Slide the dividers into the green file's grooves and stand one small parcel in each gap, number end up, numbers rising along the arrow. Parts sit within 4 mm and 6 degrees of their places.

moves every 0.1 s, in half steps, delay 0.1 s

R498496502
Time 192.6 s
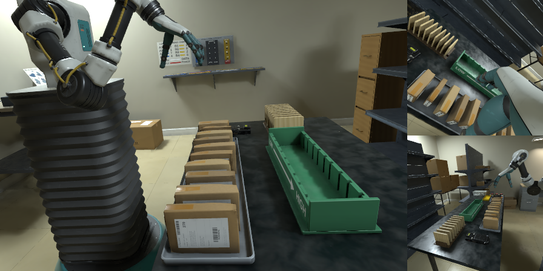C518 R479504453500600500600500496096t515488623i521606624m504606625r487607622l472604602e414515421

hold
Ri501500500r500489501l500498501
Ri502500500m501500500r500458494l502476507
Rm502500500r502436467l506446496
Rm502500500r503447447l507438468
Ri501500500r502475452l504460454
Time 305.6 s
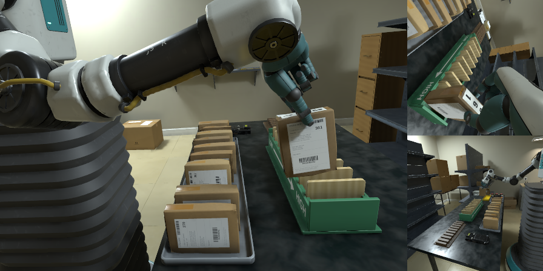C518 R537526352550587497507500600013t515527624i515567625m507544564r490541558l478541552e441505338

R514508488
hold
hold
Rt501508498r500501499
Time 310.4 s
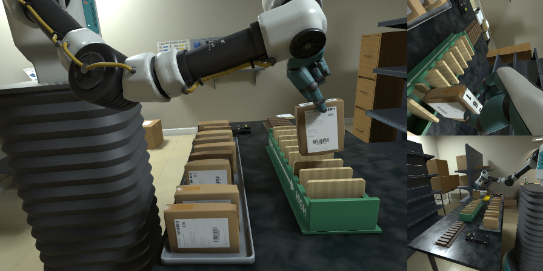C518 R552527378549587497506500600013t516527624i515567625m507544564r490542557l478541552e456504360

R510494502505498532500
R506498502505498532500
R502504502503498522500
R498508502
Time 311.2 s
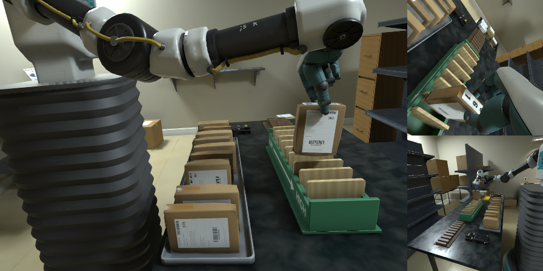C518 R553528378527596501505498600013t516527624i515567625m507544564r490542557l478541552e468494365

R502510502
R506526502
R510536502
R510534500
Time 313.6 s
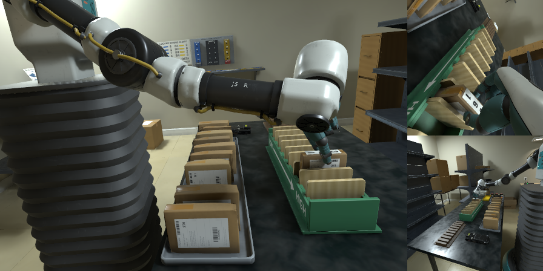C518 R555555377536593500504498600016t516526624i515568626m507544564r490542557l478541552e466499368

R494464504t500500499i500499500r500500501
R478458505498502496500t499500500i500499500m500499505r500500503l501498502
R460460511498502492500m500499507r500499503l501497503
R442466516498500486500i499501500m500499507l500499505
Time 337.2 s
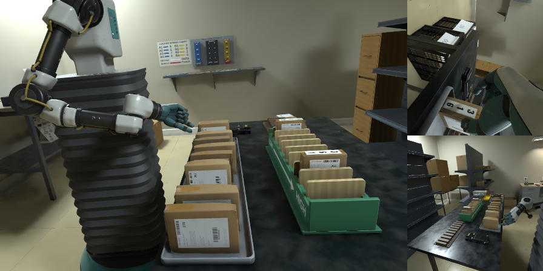C518 R477564483585553494507500600030t515515625i515577625m506543574r491540566l479539559e363521445

R536520497
R538520499
R534516499
R526512501500502500500t500506499i500496500
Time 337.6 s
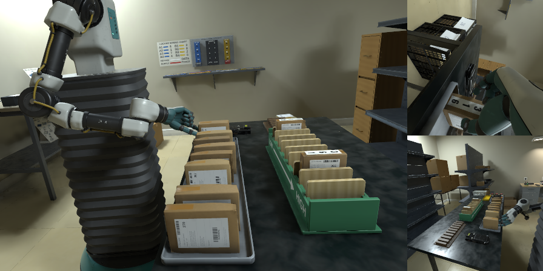C518 R483568482585553494508500600030t515515625i515577625m506543574r491540566l479539559e368525448

R516506500
R508502500
Rt500504500i500496500
hold
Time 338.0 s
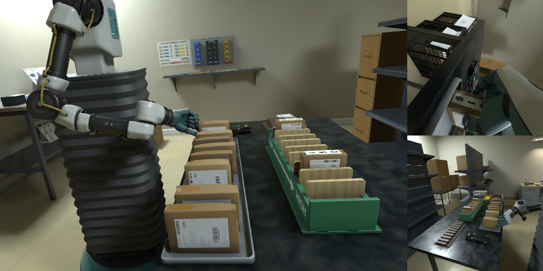C518 R487570482585553493509500600024t515520624i515574625m506543574r491540566l479539559e371527450

Rt500499500i500501500
Rt500503499i500496499m500500499r500500499
Rt501508499i501492499m500500497r500500497l500501498
Rt501510499i501490499l501500497
R500500502t501510499i501490499m500500497r500500497l501501497
Rt501511498i501490498m500500497r500500497l501501498
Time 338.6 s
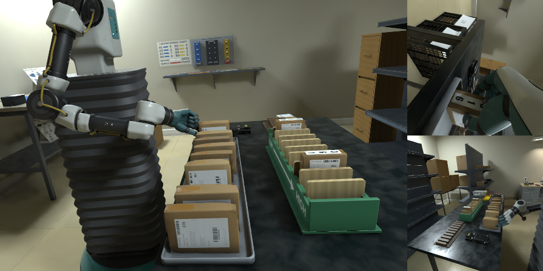C518 R487570481585553493508500600021t515522624i515572625m506543572r491540564l479539558e371527450

Ri501489498m500500497l500500498
Rt501511498m500500497r499500497l500500498
Rm500500497l500500498
Rm500500497r500500497l500501498
R500498502
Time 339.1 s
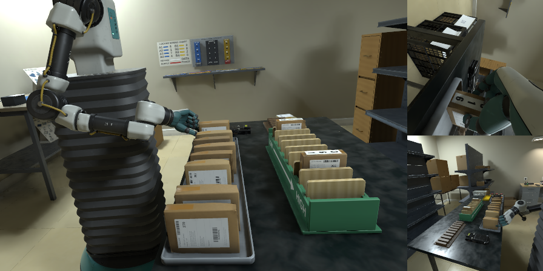C518 R487570481585553493509500600021t515522624i515572625m506543567r490540560l479540554e371527450

R504494502m500500497r500501498l500501498
R508484502
R518468501500500504500
R526452501502498510500m500502499r500501499l500501499
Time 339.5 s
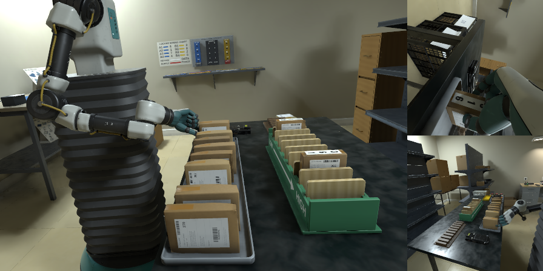C518 R487569482584553493509500600021t515522624i515572625m506543564r490541558l478541552e372527450

R536438499502498516500
R544428497503500522500
R554422496503500526500r499501499
R564422492503500526500
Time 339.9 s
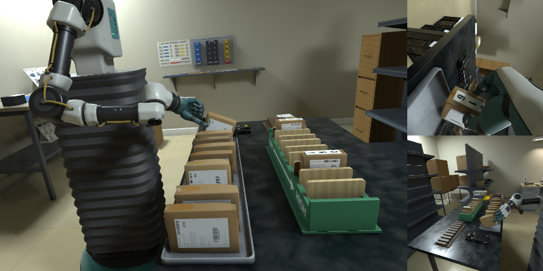C518 R494558481579561494508500600022t516522624i515572625m506545563r490542557l478542551e382525439

R576424490501500522500
R584428488501498518500
R590430489502494516500
R592432489501492518500
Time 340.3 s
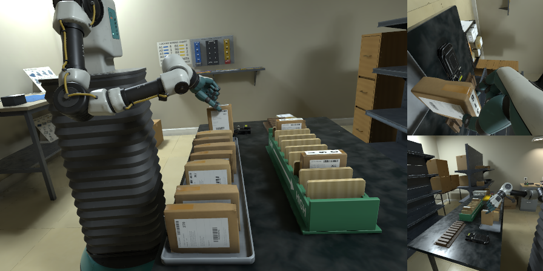C518 R508544479568573495507500600022t516522624i515572625m506545563r489542556l478542551e404524435

R592434487499492518500
R594436487499492520500
R590438487499494518500
R586440488502494516500
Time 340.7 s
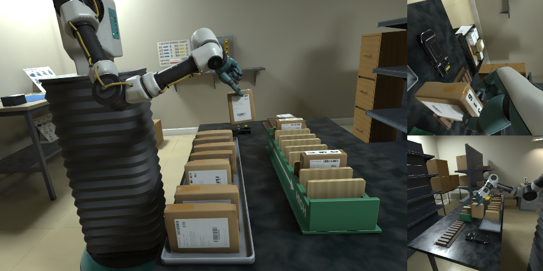C518 R527532476558582499501500600022t516522624i515572625m506545563r489542556l478542551e431519441

R576448490500496512500
R566456492500496506500
R548470493
R532482495
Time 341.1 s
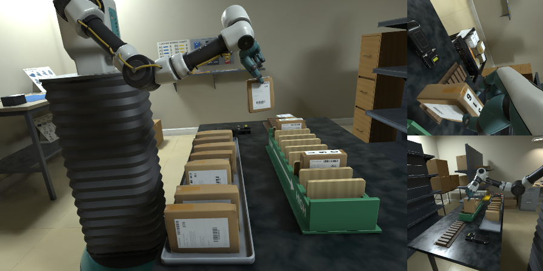C518 R543523474550587502498499600022t516522624i515572625m506545563r489542556l478542551e451507447

R518492499
hold
hold
hold
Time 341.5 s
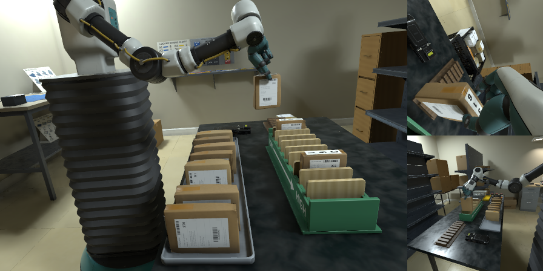C518 R548521473550587502497499600022t516522624i515572625m506545563r489542556l478542551e456504448

hold
hold
R496496502
R496494500
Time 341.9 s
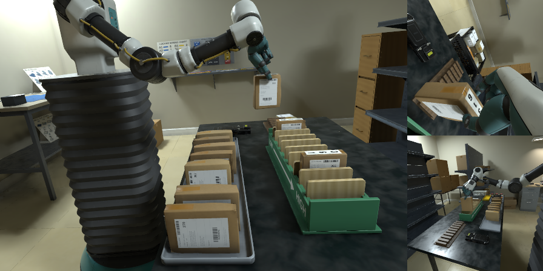C518 R548521473550586502498500600022t516522624i515572625m506545563r489542556l478542551e456504448

hold
hold
hold
hold
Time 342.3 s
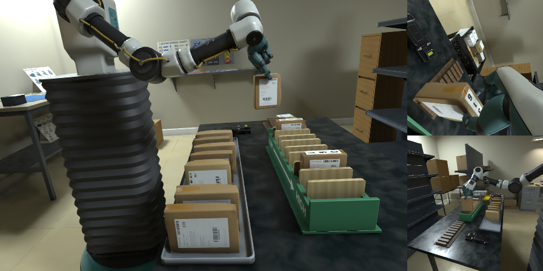C518 R548521473550586502498500600022t516522624i515572625m506545563r489542556l478542551e455504448

B501495499
B502486498
Rt499511498r500501499 B503476496
B504468494
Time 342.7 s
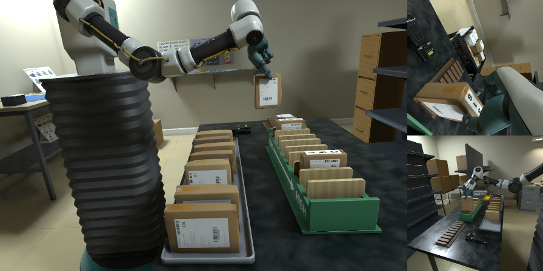C518 R548520471550586501498500600022t516522624i515572625m506545563r489542556l478542551e456504445

B505460493
B506453492
B507448491
B507445491
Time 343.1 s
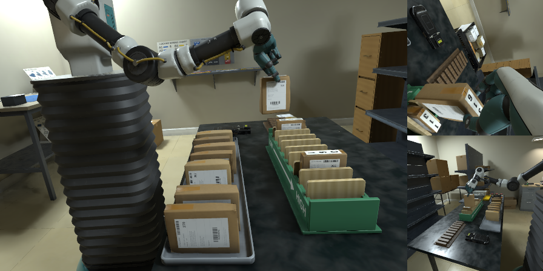C518 R549521450550586500500500600022t514522624i515572625m506545563r490543556l478542551e456504427

B507444491
R496496506 B507445491
B507447491
B506451491
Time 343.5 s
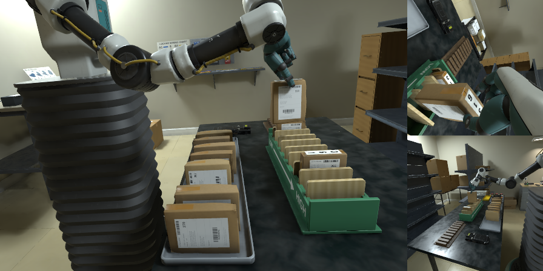C518 R551521421550586499503499600022t514522624i515572625m506545563r490543556l478542551e457504401

B505456492
B505463494
B504472495
B502481497
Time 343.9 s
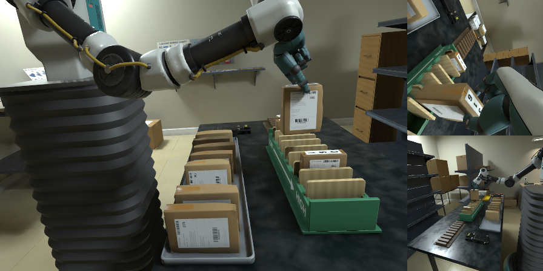C518 R551521398550586498505499600022t514522624i515572625m506545563r490543556l478542551e457504380

Rt502511498 B501490498
hold
hold
hold
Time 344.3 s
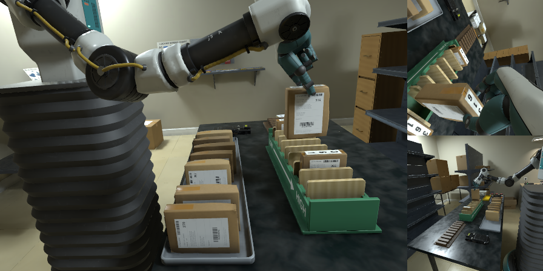C518 R551521392550586498506499600022t515522624i515572625m506545563r490543556l478542551e457504375

hold
hold
hold
hold
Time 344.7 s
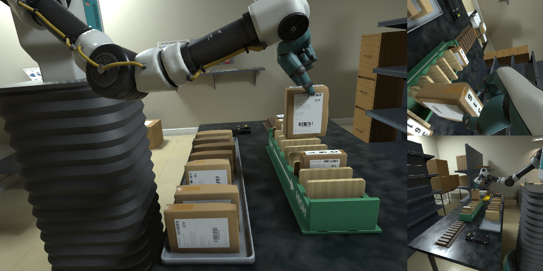C518 R551521392550586497506500600022t516522624i515572625m506545563r490543556l478542551e457504374

hold
R498498502
R504514496500500506500
R512534492500500510500
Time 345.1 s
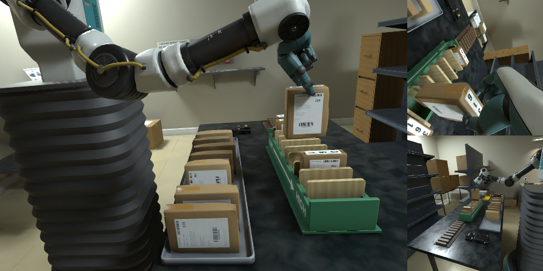C518 R551521392550586497506500600022t516522624i515572625m506545563r490543556l478542551e457504374

R516544494500500510500
R514544496500500508500
R514538498
R512532500
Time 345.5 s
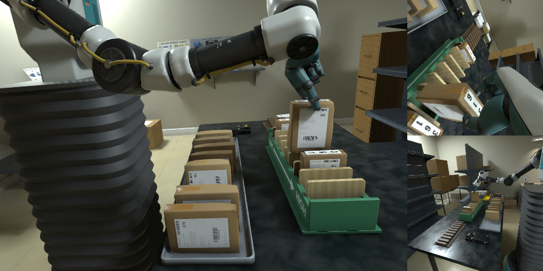C518 R554530390544590498506500600022t516522624i515572625m506545563r490543556l478542551e460501376

R506520502
hold
hold
hold
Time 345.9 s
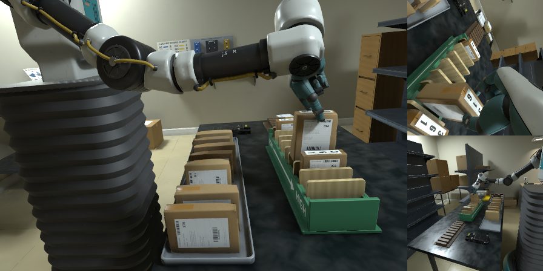C518 R556535390544590498506500600022t516522624i515572625m506545563r490543556l478542551e461500377

R502506500
R508518498500500502500
R510524498
R508524500
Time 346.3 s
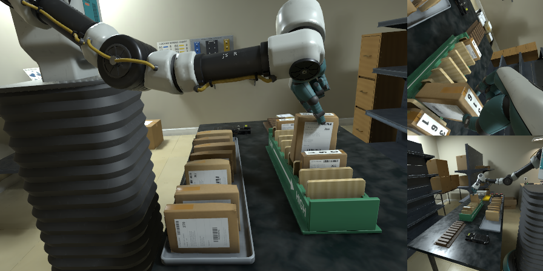C518 R557537390543590498506500600022t516522624i515572625m506545563r490543556l478542551e462500377

R502530502498500498500
R498536504498500496500
R490544506496500492500
R486544508496500488500
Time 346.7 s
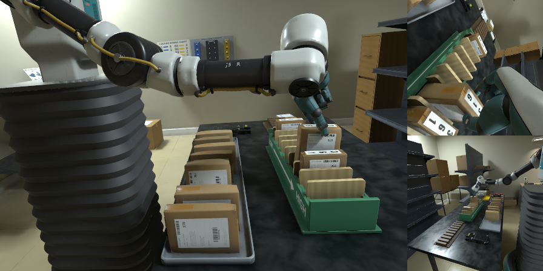C518 R558544389544590497506500600022t516522624i515572625m506545563r490543556l478542551e463499379

R486538508496500490500
R490524506496500492500t500508499i501492499
R494510504498500496500t500503500i500497500
R496504502t500499500i500501500
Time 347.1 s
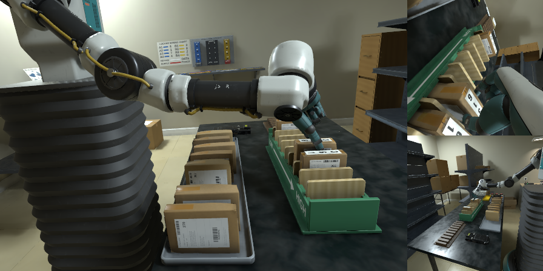C518 R556552390550587495506502600022t516522624i515572625m506545563r490543556l478542551e458506379

R498500502t500497500i500503500
R498496502t500496500i500504500
R498482502
R496466502t500502500i500499500m500498512r500497510l501497509
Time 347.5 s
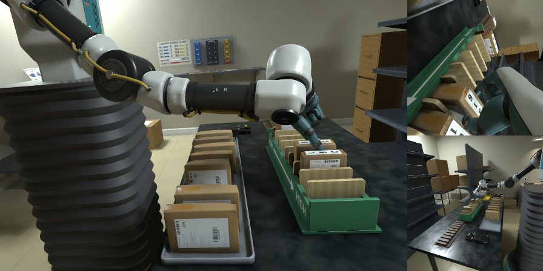C518 R556553390550586495506502600026t515519625i515575626m506545563r490543556l478542551e458506379

R480458505500500498500t500508499i500493499m500498511l501497508
R458458511500500494500t501512498i501489498m500499506r500499506l501498504
R432468516498500490500t501512498i501489498m500500497r500501498l501500498
R411478519498500486500t500498500i500502500m500500502r500500502l500500501
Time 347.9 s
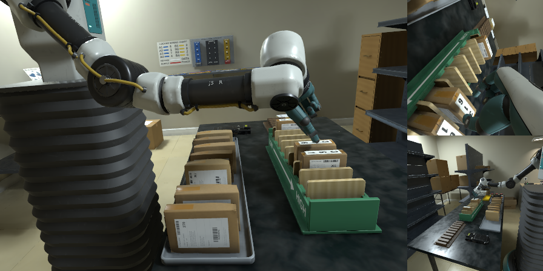C518 R553546391552585495506502600018t515524624i516570625m506543573r490540564l479539558e453510378

R397490523501500482500t499495501i499504501m500500502r500500502l500500502
R393498525501500478500m500500502r500500502l500500502
R391504527499500476500m500501502r500500501l500500501
R389506527499500476500
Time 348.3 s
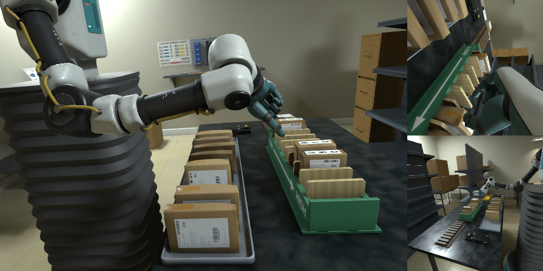C518 R533544394562578494507502600018t515524624i515570625m506543573r490540565l478539559e430521372

R389506527501498474500
R389506527501498472500
R389508527499500472500
R389510527499500474500
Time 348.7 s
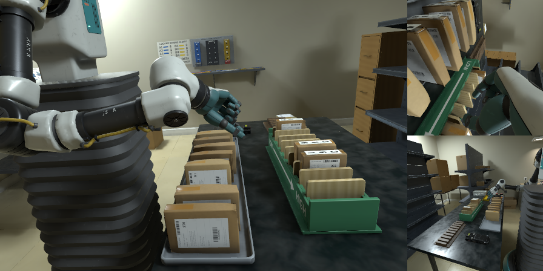C518 R511545399575566494506501600019t515523624i515571625m506544574r490540566l478539559e402523364

R393516527499500476500
R395522527499500476500
R401532523499500478500
R411540519499500482500
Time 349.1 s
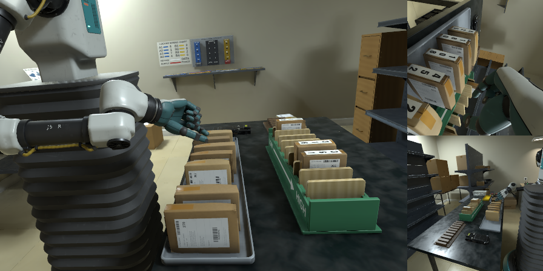C518 R489548404586551494507500600019t515523624i515571625m506544574r490540566l478539559e374517363

R432552516498500486500
R452562513498500488500
R476556509
R492542506
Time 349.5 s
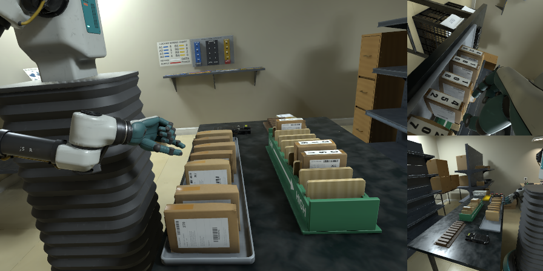C518 R474557407591542494507500600019t515523624i515571625m506544574r490540566l478539559e356516379

R502522502
hold
R502500502500500500500
hold
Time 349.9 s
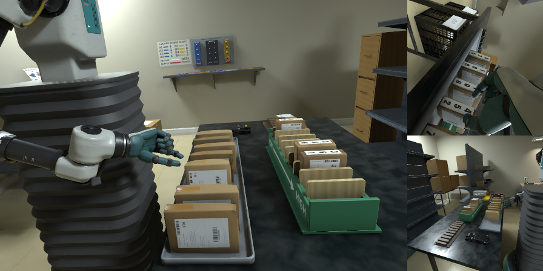C518 R473564407591541494507500600019t515523624i515571625m506544574r490540566l478539559e356518384

hold
R512506498
R524516497
R536522497
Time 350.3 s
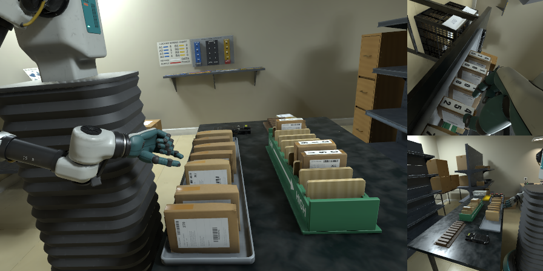C518 R473564407591541494507500600019t515523624i515571625m506544574r490540566l478539559e356519385

R542522499
R536518499
R526512499t500505500i500496500
R516506500
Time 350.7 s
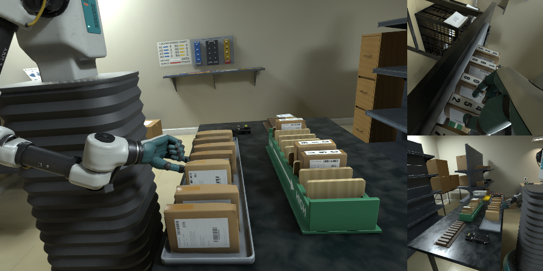C518 R481569407591541494507500600019t515523624i515571625m506544574r490540566l478539559e363523387

R508502502
Rt500504500i500496500
Rt500504500i500496500
Rt500499500i500501500
